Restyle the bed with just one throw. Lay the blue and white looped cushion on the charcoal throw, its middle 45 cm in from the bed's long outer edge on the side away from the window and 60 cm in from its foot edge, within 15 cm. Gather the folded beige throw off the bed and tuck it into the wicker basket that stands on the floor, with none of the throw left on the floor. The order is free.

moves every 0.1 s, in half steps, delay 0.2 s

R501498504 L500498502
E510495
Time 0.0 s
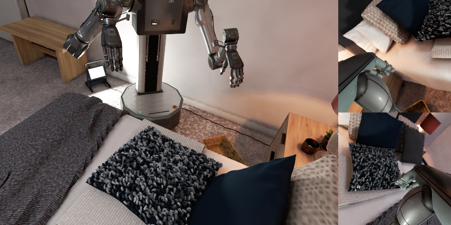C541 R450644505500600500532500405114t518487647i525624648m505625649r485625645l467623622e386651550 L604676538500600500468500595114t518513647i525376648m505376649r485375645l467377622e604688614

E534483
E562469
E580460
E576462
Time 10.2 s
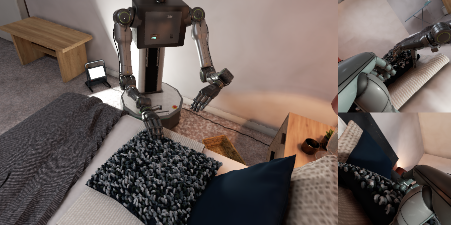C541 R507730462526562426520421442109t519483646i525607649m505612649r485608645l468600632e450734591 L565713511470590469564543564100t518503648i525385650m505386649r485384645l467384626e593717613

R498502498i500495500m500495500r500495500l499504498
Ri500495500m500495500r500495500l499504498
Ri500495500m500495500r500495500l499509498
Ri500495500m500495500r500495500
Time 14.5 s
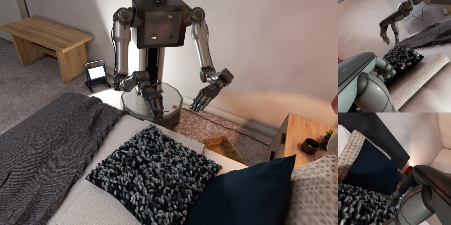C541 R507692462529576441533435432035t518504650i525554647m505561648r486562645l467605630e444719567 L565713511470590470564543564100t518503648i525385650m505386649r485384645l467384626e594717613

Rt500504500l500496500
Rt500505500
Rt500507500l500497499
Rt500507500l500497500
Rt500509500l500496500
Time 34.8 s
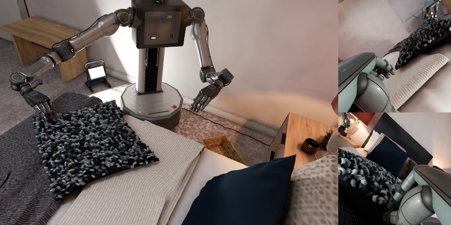C541 R367717474542585469570448452011t519528649i523549646m503565652r486567643l468604631e358674575 L564713511470591470564543564100t518503648i525385650m505386649r485384645l467384626e594717613

R460542510503508510500
R468532510503508510500
R475522506503506510500
Rt503538487
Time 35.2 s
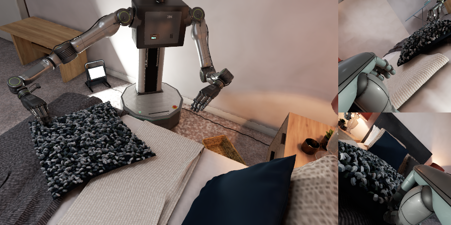C541 R359725475539586467570449451011t518529649i523549646m503565652r486567643l468604631e362674570 L565713511470591470564543564100t518503648i525385650m505386649r485384645l467384626e594717613

hold
hold
hold
hold
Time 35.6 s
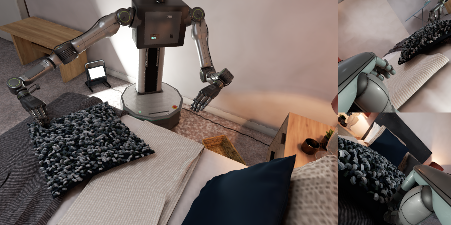C541 R357727475537587466571450450011t518529649i523550646m503565652r486567643l468604631e363673568 L565713511470590470564543564100t518503648i525385650m505386649r485384645l467384626e594717613

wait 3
R495500503t503534489i500495497m502487493r500502501 L489504492500502500500t500497500i500502500m500502500r500503500l500499500
R495500503504502503500t501514496i502520506m501507498r499515503l500503499 L476510482t500495501i500501500m500501500l500502501
Rt500488499i502542505m501525500r499531502 L456522467500504502500t500490501i500503500m500502500
R500498502504502503500t499474500i502551503m500533498r499532500l500503499 L440530455500504502500t499500500i500501500m500501500l500501500
Rt499471500i500533498m501529497r500525499 L429536445500504502500t500503500
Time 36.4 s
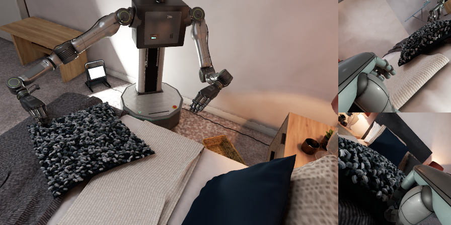C541 R356728476536587466571451450014t519535648i524562650m504572652r485577645l468604630e364673567 L562714509470591470564543564095t518500648i525387650m505387649r485387645l467386627e592717612

R510496499t500486499i500514497m501524496r501516498 L426538441l500499500
R512494498500500502500t500496500i500507498m501517497r501510499 L426538439498504500500
R512494500m500513498r501506499 L426542441498504500500
R510494501i500506499r500503500 L425540443
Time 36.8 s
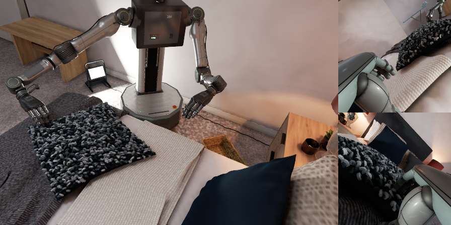C541 R355728476535588467571452448078t518507648i525601649m505604647r485607644l468605630e363672567 L551719500468590471565543562095t518501648i525388650m505388649r485387645l467388628e583715607

R508494503m500506501r500501500 L425542445498504502500
Ri501505500m499503502r500499501 L438544455
Rm499502502r500498501 L454550467
Rm500502502r500495501 L471554480
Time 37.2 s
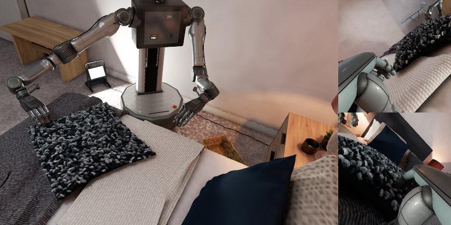C541 R356728475535588467571452448083t518506648i525605648m505610647r485611644l468605630e363673569 L539726491467590471567543560095t518501648i525388650m505388649r485387645l467386627e575711601

Rm500503502 L480558487498500500500
Ri500499500m500503502r500497500 L483558491
Ri500497501 L487558492
Ri500497500m500504501 L487558492
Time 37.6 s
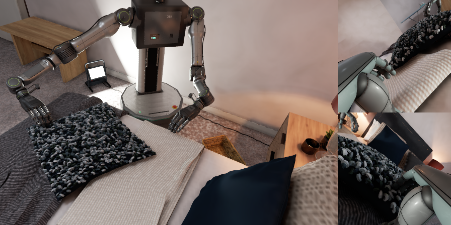C541 R356728475535588467571452448083t518506648i525608649m505606649r486606645l468605630e363673569 L534735487467590471567544560095t518501648i525388650m505388649r485387645l467386627e571709598

L487558492
L489548494
L490536497
L494520499
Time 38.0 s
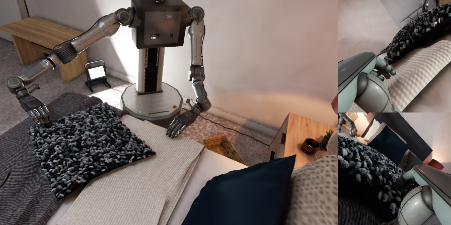C541 R356728475535588467571452448080t518506648i525605649m505604649r486606645l468605630e363673569 L532745485467590471567544560095t518501648i525388650m505388649r485387645l467386627e569708598

hold
L500502502
hold
hold
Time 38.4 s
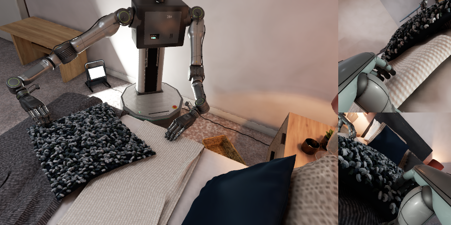C541 R356728475535588467571452448080t518506648i525605649m505604649r486606645l468605630e363673569 L531749485467590471567544560095t518501648i525388650m505388649r485387645l467386627e568707597

hold
Rm500506501
L502498502
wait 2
R505494505m501505500 Lt500498500i500502500m500504500r500504500
R499492506 Lt500497500i500503500m500505500r500505500l500502501
R490488511502502502500 Li500503500m500505500r500505500
R484484514m500505500 Lt500497500i500504500m500505500r500505500l500503501
R475480519503504505500 Lt500497500m500505500r500505500l500504502
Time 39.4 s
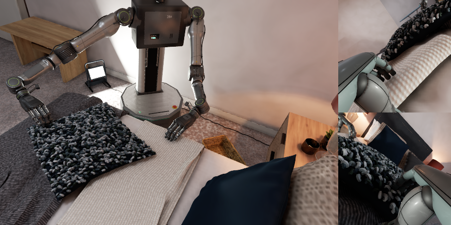C541 R355728476535588467571452448081t518506648i525605649m505605649r486606645l468605630e363673568 L531749485467590471567544560091t518499648i525389650m505391649r485391645l467387627e568707597

R464478523503506507500m499500500 L501496504i500504500m500505500r500505500
R458476526505506507500m499496500 Lt500497500i500504500m500505500r500505500l500505501
R454472528507508507500 L502496502i500504500m500505500r500505500l500504501
R456468526509508505500m500497500 L502494502t500497500i500504500m500505500r500505500l500503500
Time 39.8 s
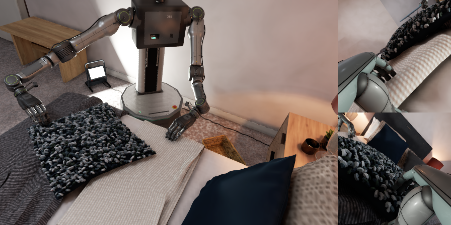C541 R351726477532589468571455446083t518506648i525605649m505609649r486606645l468605630e360672571 L531749485467590471567544560082t518496648i525393649m505397649r485397645l467392629e568707597

R460464524509510505500 Lt500497500i500504500m500505500r500505500l499499499
R467458519512510504500 L500492502i500504500m500505500r500505500l499497498
R473452518512510504500 Lt500497500i500504500m500505500r500505500l499496498
R480446511514510504500 L500492502t500496500i500504500m500505500r500505500l499496498
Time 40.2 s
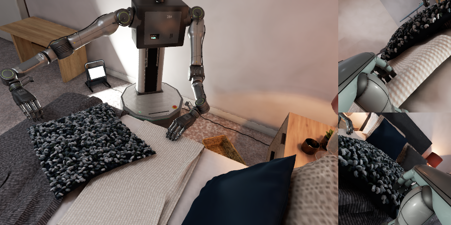C541 R343722481528591470570459441081t518506648i525605649m505605649r486606645l468605630e356668574 L531748485467590471567544560074t518492648i525398649m505403649r485403645l468401632e568707597

R485442508514512502500 L502492502i500505500m500505500r500505500l499491498
R489438504516512502500 L502492502t500496500i500505500m500505500r500505500
R495436503516514502500 L502492502t500496500i500505500m500505500r500505500
R502432500518514503500 Lt500496500i500505500m500505500r500505500
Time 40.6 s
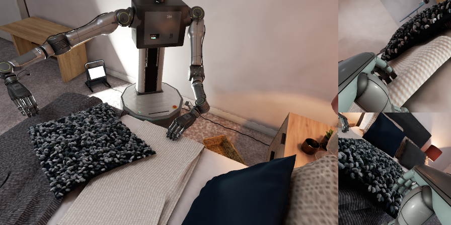C541 R339715483525594476567465434081t518506648i525605649m505605649r486606645l468605630e352664578 L531748485467590471567544560064t518488648i525403649m505409649r485410645l468400632e568707597

R508430499518516503500 L501492504t500495500i500505500m500506500r500505500
R517424494520516505500 L499492504t500495500i500506500m500506500r500505500
R529420492520514505500 Lt500495500i500506500m500506500r500505500
R540414486518514505500 L500494502t500495500i500506500m500506500r500505500
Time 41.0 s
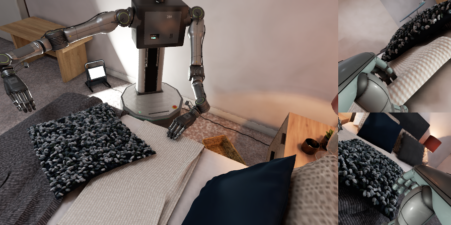C541 R338705483522596484562473426081t518506648i525605649m505605649r486606645l468605630e348658581 L531747485467590471567544560054t518484648i525409649m505415650r485416645l467394630e568707597

R551412483516514504500 Lt500494499i500506499m500507499r500505500
R559410480516514504500 Lt500494500i500507500m500507499r500505500
R568408480513516506500 Lt500495500m500507499r500505500
R576408477513516508500 Lt500495500i500506500m500506499r500505500
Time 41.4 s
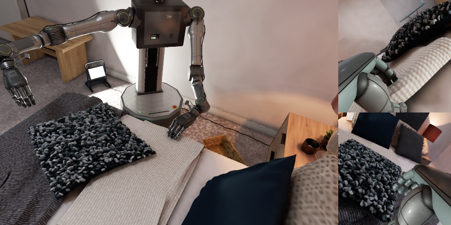C541 R343693481518598492557483419081t518506648i525605649m505605649r486606645l468605630e347652581 L531747485467590471567544560042t518478648i525416649m505421650r485423645l467394630e568707597

R580408477511518508500 Lt500494499i500507499m500507499r500505500
R582408478509518509500 Lt500494499i500507499m500506499r500505500
R582408480504520511500 Lt500494500i500507500m500506500r500505500
R581406484502522512500 L501494504i500506500m500506499r500505500
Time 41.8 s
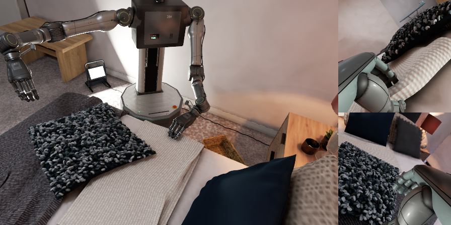C541 R354679477514599499550492414081t518506648i525605649m505605649r486606645l468605630e348647579 L531746485467590471567544560031t518473648i525422650m505427650r486429645l467394630e568707597

R579404487498524512500 L503488507500498500500t500495500i500507499m500507499r500506500
R576402489494526511500 L511466510t500493500i500509499m500508499r500506499
R576402493490528511500 L518442513500500500500t500493499m500508499r500506499
R574400495484528510500 L526416516t500497499i500508499m500504498r500507499
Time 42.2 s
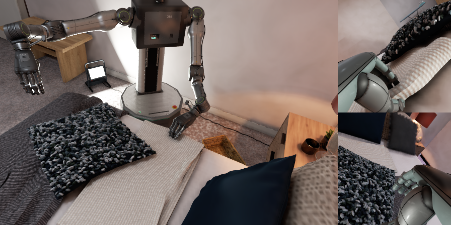C541 R366665474508600500540497408081t518506648i525605649m505605649r486606645l468605630e350643575 L531746485467590471567544560023t518470649i525427650m505431650r485434645l467394630e568707597

R573400498481528507500 L529400520i500509499
R571400500477526505500 L535388525t501483496i500510496m500507496r500504499
R570402502473524502500 L542380530502498498500t503470492i499515494m501511496l501499500
R571404500470522500500 L551372538505496497500t504462487i498518492m501513495l501500500
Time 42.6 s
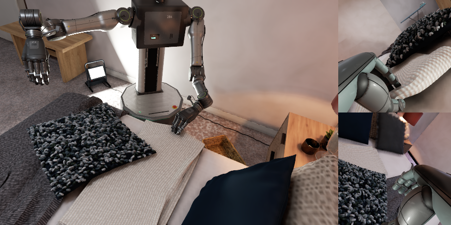C541 R377650472501600493525493403081t518506648i525605649m505605649r486606645l468605630e352640572 L534736486467590471567544560021t517471649i525431651m505433651r485439646l467394630e570709598

R569406500468520497500 L560366543507496495500r501506497
R567412500469518493500 L568360548507494495500i499519492r501507497
R563420501469518491500 L570358549507494493500m501513494
R555432500471518490500 L570360549505492493500t504469488
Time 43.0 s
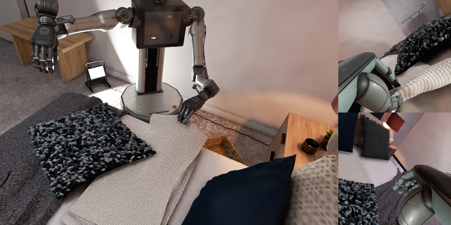C541 R388635471498598478513479403081t518506648i525605649m505605649r486606645l468605630e354637569 L541717491469591471567542561011t518463648i524433650m505435651r485438646l467394630e575708599

R544444500473518490500 L568364546505492493500r502507497
R534456501475518490500 L558382543
R526466502477518491500 L547404535503496496500
R518478503485512492500 L531438525
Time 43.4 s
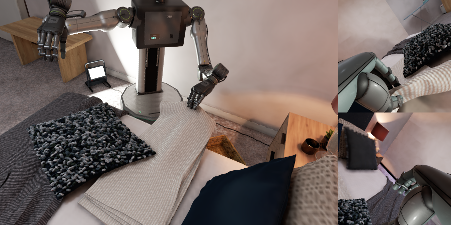C541 R397623469500593463501463407081t518506648i525605649m505605649r486606645l468605630e356637567 L552696498473592473566538565010t518463648i525433650m505435651r485439646l467394630e585703596

L516466514502498498500i499519492
hold
hold
hold
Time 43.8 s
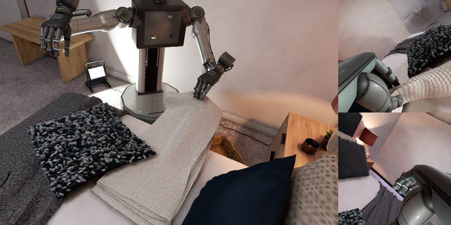C541 R401619469501589454492454411081t518506648i525605649m505605649r486606645l468605630e357638566 L558684503475593473565536566010t518462648i525433650m505435651r485440646l467394630e592698595

Lt503468488
hold
Lm501513494
R501496506 Li499520492
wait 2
Lm500514493
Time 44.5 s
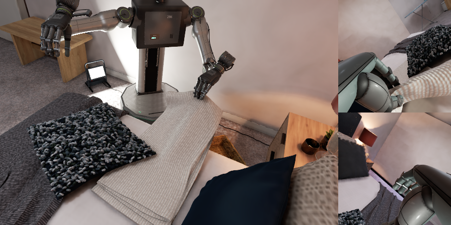C541 R401619469501589454492454411081t518506648i525605649m505605649r486606645l468605630e357638566 L558684503475593474565536567010t518462648i526434650m506435651r485440646l467394630e592698594

hold
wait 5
L513484510498504500500
L528474514496508501500
L547456521492510499500
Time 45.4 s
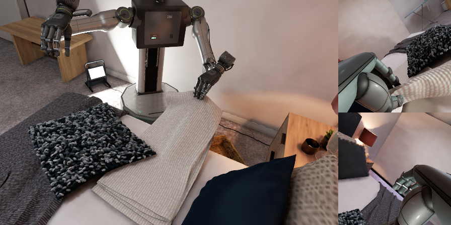C541 R401619469501589454492454411081t518506648i525605649m505605649r486606645l468605630e357638566 L558684503475593474565536567010t518463648i526434650m505435651r485440646l467394630e592698594

L567440526488510496500
L584422530485508492500
L598408534484508488500
L607400540482508485500
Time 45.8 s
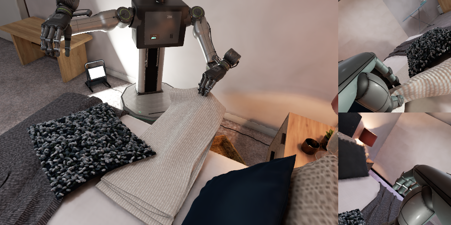C541 R401619469501589454492454411081t518506648i525605649m505605649r486606645l468605630e357638566 L565678505475592471569538562010t519463648i526434650m505435651r485440646l467394630e599695595

L613398545480508483500
L614402551480510483500
L613410555482510483500
L612422561484510484500
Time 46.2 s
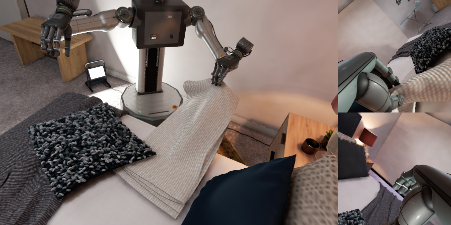C541 R401619469501589454492454411081t518506648i525605649m505605649r486606645l468605630e357638566 L582663510481591463575538555010t519462648i526434650m505435651r485440646l467394630e616686598

L612436565488510484500
L613448569490510484500
L613460573492510483500
L612468575492510483500
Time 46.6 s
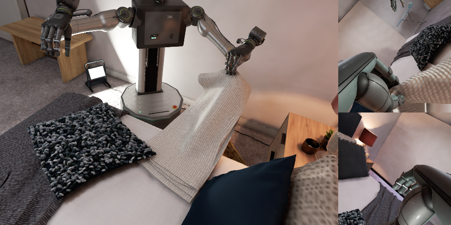C541 R401619469501589454492454411081t518506648i525605649m505605649r486606645l468605630e356638566 L600652519487589457581535547010t520462648i526434650m505436651r485441646l467394630e633676605

L610474577495510481500
L610476579495510481500t501468487
L608478578495510481500
L610478579493508481500
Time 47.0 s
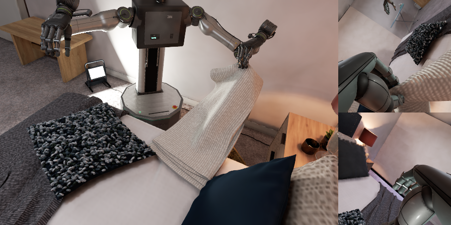C541 R401619469501589454492454411081t518506648i525605649m505605649r486606645l468605630e356638566 L618647530492588454587529541010t521462648i526434650m505436651r486441645l467394630e647668617

L610478579495508481500
L608478578495506479500
L606478578495506479500
L597480571497504481500
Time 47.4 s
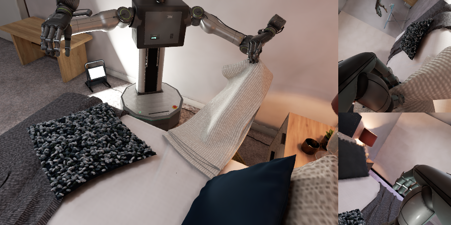C541 R401619469501589454492454411081t518506648i525605649m505605649r486606645l468605630e356638566 L635645542499587451591521536009t521463648i526434650m505436651r486442645l467394630e657661631

L586480563496504483500t500467487
R499498504 L565484550496504487500r500504498
L547486537495506491500
L527488524
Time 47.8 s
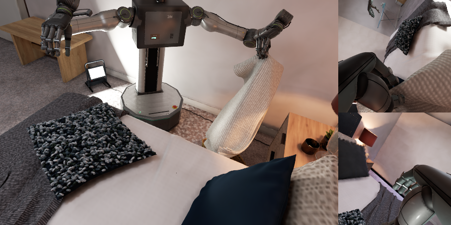C541 R401619469501589454492454411081t518506648i525605649m505605649r486606645l468605630e356638566 L651642553506586449594513533009t522463648i526435650m505436651r486443645l467394630e664654644

hold
hold
hold
hold
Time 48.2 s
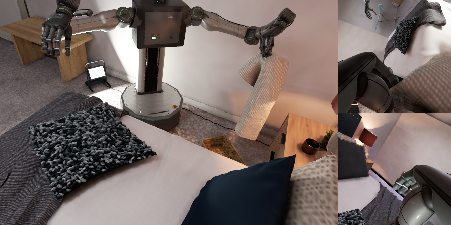C541 R401619469501589454492454411081t518506648i525605649m505605649r486606645l468605630e357638566 L656641556507585448595511530009t522463648i526435650m505437651r485444644l467394630e666651649

hold
hold
hold
L497494504498500498500
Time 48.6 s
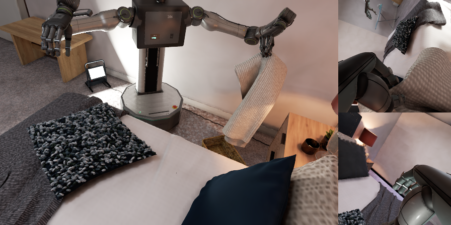C541 R401619469501589454492454411081t518506648i525605649m505605649r486606645l468605630e357638566 L656641556507585448595511530009t522463648i526435650m505437651r485444644l467394630e666651649

Li497519492
L499494504
L499494504498500500500
Li501520492
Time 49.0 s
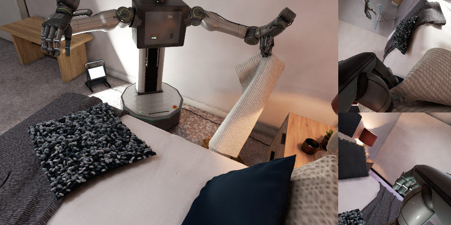C541 R401619469501589454492454411081t518506648i525605649m505605649r486606645l468605630e356638566 L656641556507585448595511530009t522463648i523434650m505437651r485445644l467394630e666651649

hold
hold
Lm500513493
hold
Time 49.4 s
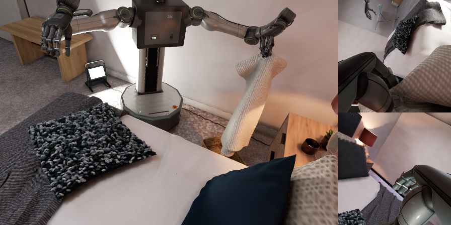C541 R401619469501589454492454411081t518506648i525605649m505605649r486606645l468605630e356638566 L656641556507585447595511530009t523463648i526435650m505437651r485444644l467394630e666651649

hold
Lt499466487
hold
Lm503513494
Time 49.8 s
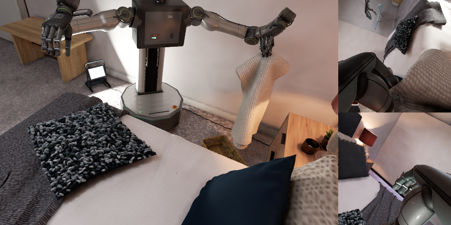C541 R401619469501589454492454411081t518506648i525605649m505605649r486606645l468605630e357638566 L656641556507585447595511530009t523463648i526435650m503437651r485445644l467394630e666651650

hold
Li497520492
hold
hold
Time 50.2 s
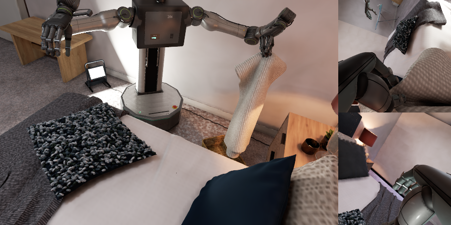C541 R401619469501589454492454411081t518506648i525605649m505605649r486606645l468605630e357638566 L656641556507585447595511530009t524463648i526435650m505438651r485445643l467394630e666651650

Lt499465486i500521491m501513493
hold
hold
Li504520492
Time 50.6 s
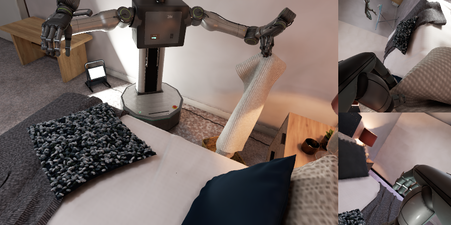C541 R401619469501589454492454411081t518506648i525605649m505605649r486606645l468605630e357638566 L656641556507585447595511530008t523463648i520435650m505438651r486446643l467394630e666651650

hold
hold
hold
hold
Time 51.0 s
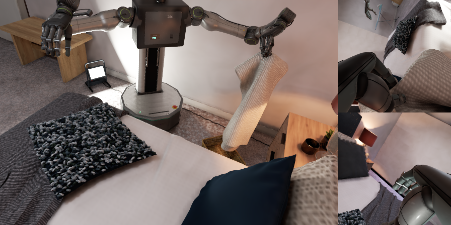C541 R401619469501589454492454411081t518506648i525605649m505605649r486606645l468605630e357638566 L656641556507585447595511530008t524463648i523435650m506438651r486446643l467394630e666651650

hold
hold
hold
hold
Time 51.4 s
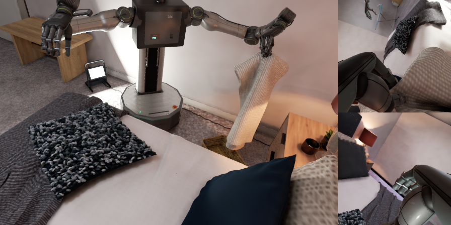C541 R401619469501589454492454411081t518506648i525605649m505605649r486606645l468605630e357638566 L656641556507585447595511530008t524463648i524435650m506438651r486446643l467394630e666651650

hold
hold
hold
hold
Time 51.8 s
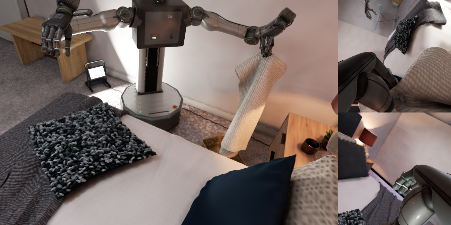C541 R401619469501589454492454411081t518506648i525605649m505605649r486606645l468605630e357638566 L656641556507585447595511530008t524463649i524436650m506438651r486446643l467394630e666651650

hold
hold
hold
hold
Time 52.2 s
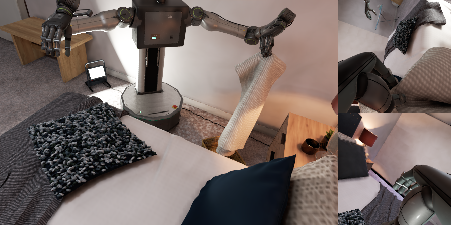C541 R401619469501589454492454411081t518506648i525605649m505605649r486606645l468605630e357638566 L656641556507585447595511530008t524463649i524436650m506438651r486446643l467394630e666651650

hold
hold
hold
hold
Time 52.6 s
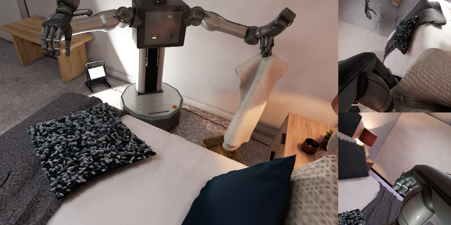C541 R401619469501589454492454411081t518506648i525605649m505605649r486606645l468605630e357638566 L656641556507585447595511530008t524463649i524435650m506438651r486446643l467394630e666651650

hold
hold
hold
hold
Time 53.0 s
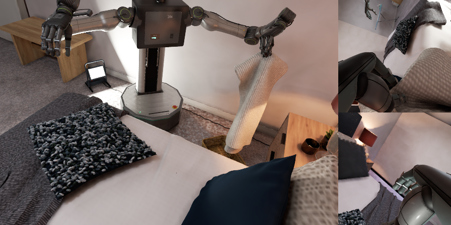C541 R401619469501589454492454411081t518506648i525605649m505605649r486606645l468605630e357638566 L656641556507585447595511530008t524463649i524435650m506438651r486446643l467394630e666651650

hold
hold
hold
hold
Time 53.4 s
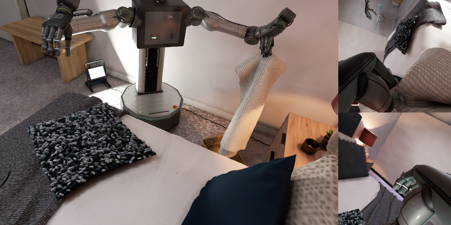C541 R401619469501589454492454411081t518506648i525605649m505605649r486606645l468605630e357638566 L656641556507585447595511530008t524463649i524436650m506438651r486446643l467394630e666651650

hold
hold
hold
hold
